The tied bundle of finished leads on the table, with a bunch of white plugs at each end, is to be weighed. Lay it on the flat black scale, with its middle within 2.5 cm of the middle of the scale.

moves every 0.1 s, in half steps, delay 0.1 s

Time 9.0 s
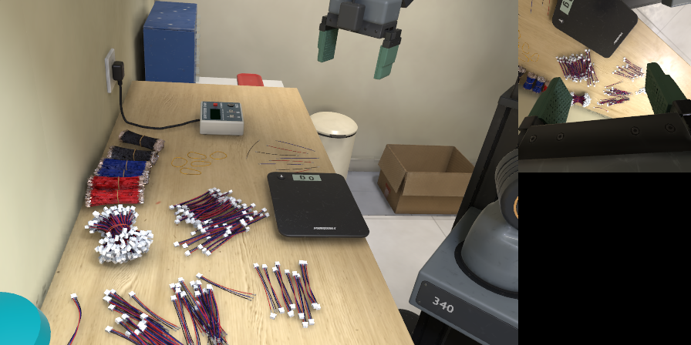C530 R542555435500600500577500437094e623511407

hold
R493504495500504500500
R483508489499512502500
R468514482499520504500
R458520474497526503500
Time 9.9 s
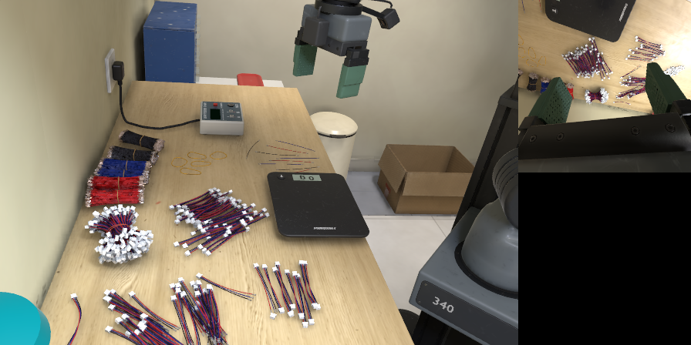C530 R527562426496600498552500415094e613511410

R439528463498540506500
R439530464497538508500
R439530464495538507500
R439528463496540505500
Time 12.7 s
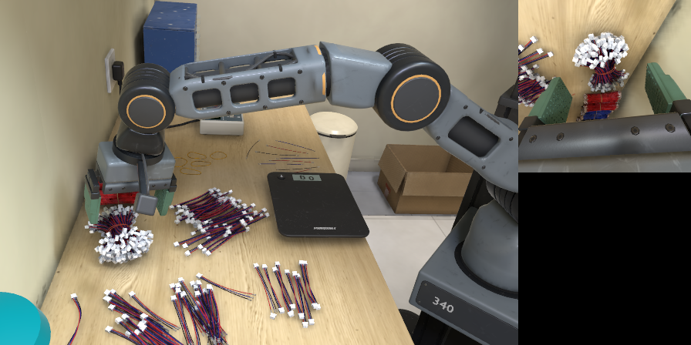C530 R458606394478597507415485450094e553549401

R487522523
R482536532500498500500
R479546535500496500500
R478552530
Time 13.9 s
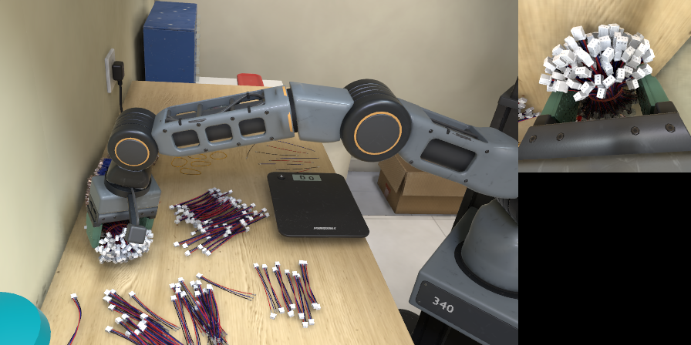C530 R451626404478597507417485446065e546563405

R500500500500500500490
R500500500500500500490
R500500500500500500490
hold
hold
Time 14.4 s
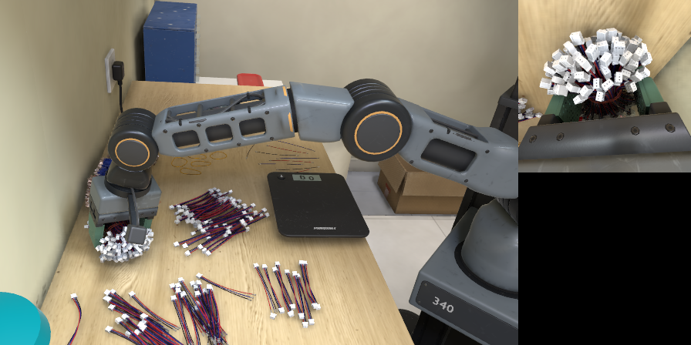C530 R451626404478597507417485446064e546564405

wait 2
R504484500
R510464497
R516442497
R523432500
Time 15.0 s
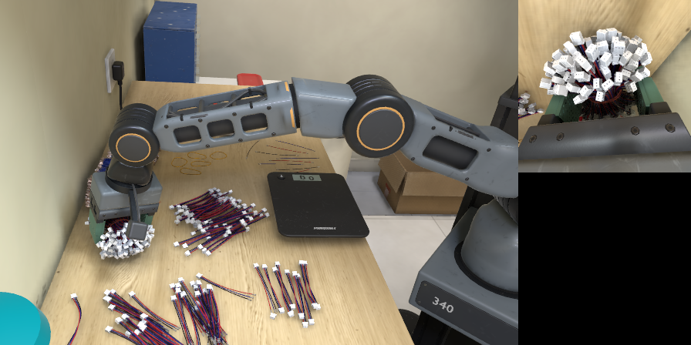C530 R452621403477597507417485446064e548558405

R545428510498502499500
R569432521
R588448533500504500500
R596466540
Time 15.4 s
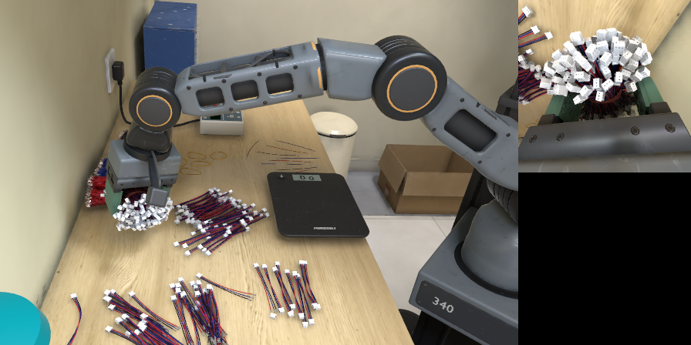C530 R463607406477597506416484447064e560539407

R600482546501502498500
R600492548499502497500
R600498548499502497500
R602500548501504498500
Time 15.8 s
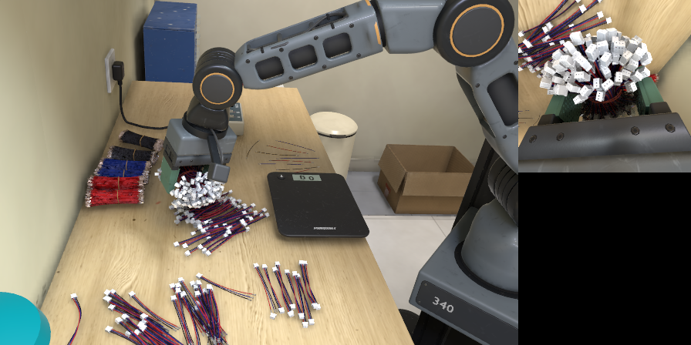C530 R484603416477597507415484449064e577524411

R601500550
R599502549501502498500
R599504549501502498500
R600506548500504500500
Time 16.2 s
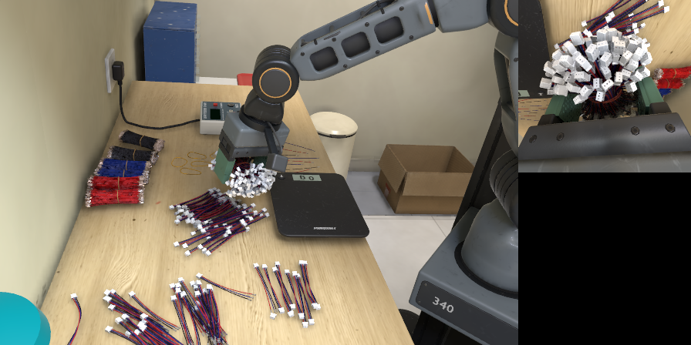C530 R505604426478597507414484451064e593516413

R600512548
R595520548501502498500
R586532545501502498500
R574542536
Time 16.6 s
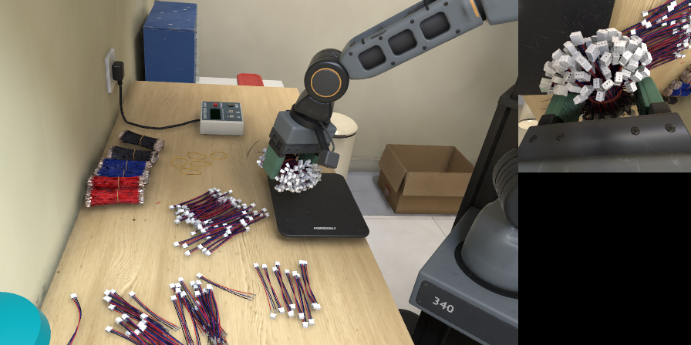C530 R525607436478597508414484452064e607512413

R552548526
R532548516
R516538508
R509524503
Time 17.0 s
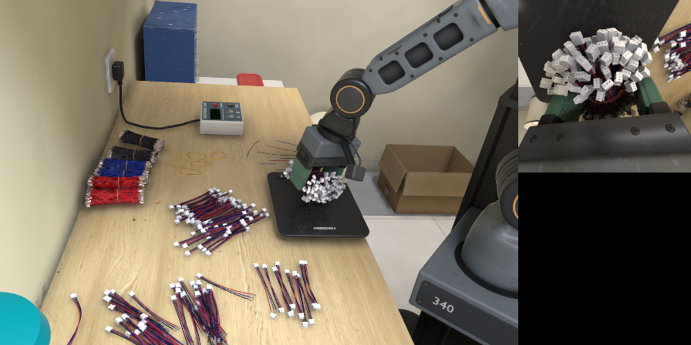C530 R535616441478597508413484453064e607512413

R504512501
hold
R500500500
hold
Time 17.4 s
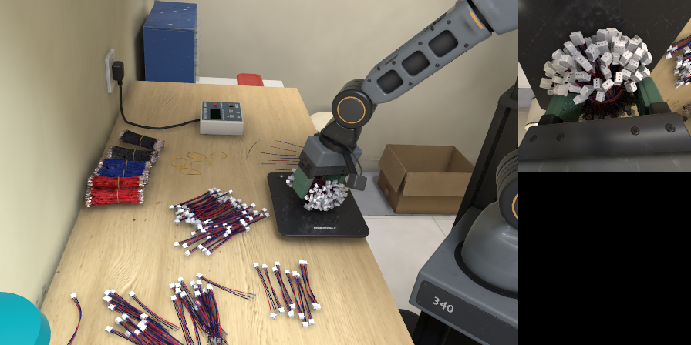C530 R536619441478597508413484453064e605513414

hold
R500502500
R501508503
R503510503
R503510503
R502510501
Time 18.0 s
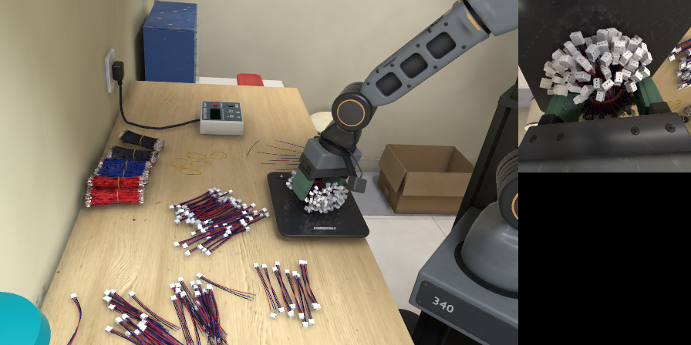C530 R536621442478597508413484453064e604513415

R500500500
hold
hold
hold
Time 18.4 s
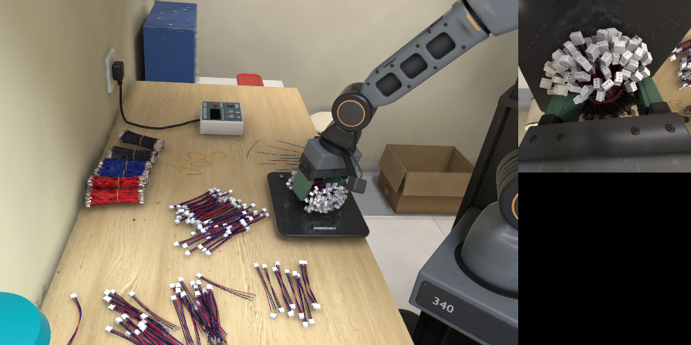C530 R536621442478597508413484453064e604513415

hold
hold
R500500500500500500530
hold
